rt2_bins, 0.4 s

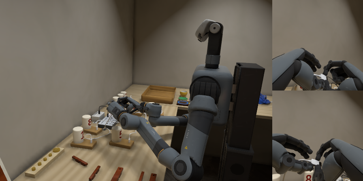R 544 -3 185, 81 37 -46, 59 -41 70, 3, tips 17 32 107, 25 57 109, 6 45 64, -14 43 56. L 534 30 201, 32 -87 -37, -83 -7 -55, 32, tips 17 -23 124, 26 -71 125, 6 -71 125, -13 -40 67. Base. Camera 76 1051 607, 31 -91 -26, -94 -33 3

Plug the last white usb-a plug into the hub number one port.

0 128 128 128 128 128 128 255 128 128 128 128 128 128 128 128 128 128 128 128 129 125 129 110 187 146 226 129 118 125 128 133 127 128 133 126 128 128 126 128 128 128
